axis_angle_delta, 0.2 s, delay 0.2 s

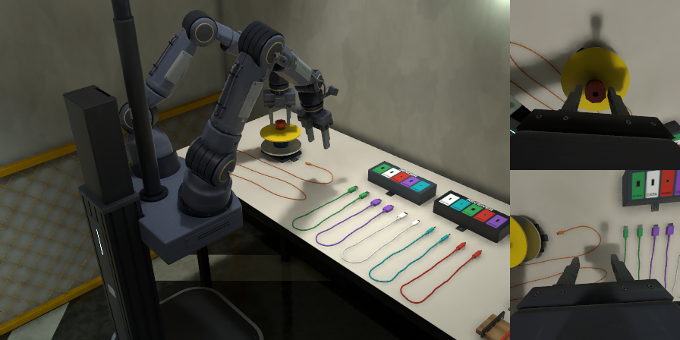R 478 -195 963, 21 0 -98, 1 -100 0, 59. L 533 56 928, 0 0 -100, 78 -62 0, 48. Base. Camera -629 -1297 1777, 52 69 -51, 77 -63 -5

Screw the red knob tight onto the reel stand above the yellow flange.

right position: 0.0 0.0 0.0
left position: -0.1 0.0 0.0; rotation: 0.01 0.00 1.00 57.4
base: 0.0 0.0 0.0
